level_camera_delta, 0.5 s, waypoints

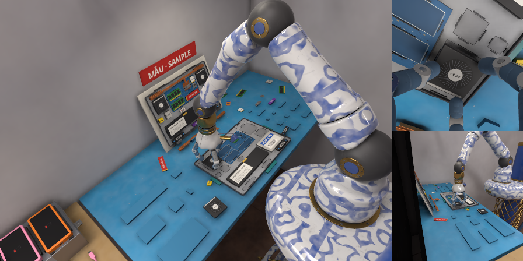R -30 735 647, 0 100 0, -66 0 -75, 52, tips 0 -31 146, 31 16 147, -32 16 147. Base. Camera 775, -8 67 74, 99 12 0

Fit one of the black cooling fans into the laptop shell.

R501513499500500500483t500507498i485493496m514494496 B500500500
